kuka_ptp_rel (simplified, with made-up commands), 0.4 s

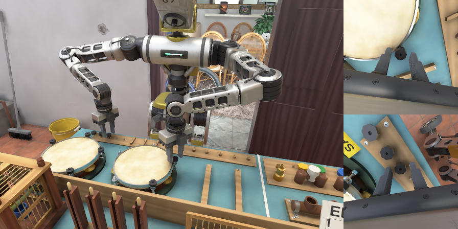R joints 54 79 -88 136 -120 73 -5, 256 -278 836, 0 0 -100, -92 38 0, 36. L joints 85 28 -102 104 -97 77 128, 402 79 885, 0 0 -100, -78 62 1, 37. Torso joints 432. Base. Camera 998 214 1398, -85 -21 -48, -25 97 0

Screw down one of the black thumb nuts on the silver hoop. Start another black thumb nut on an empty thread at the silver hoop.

R: PTP_REL {A1 -0.50, A2 -0.37, A3 -0.33, A4 -0.53, A5 -0.68, A6 -0.46, A7 -0.39}
R: GRIP(0.4)
L: PTP_REL {A1 -0.37, A2 0.00, A3 -0.28, A4 0.21, A5 -0.96, A6 -0.44, A7 0.92}
L: GRIP(0.1)
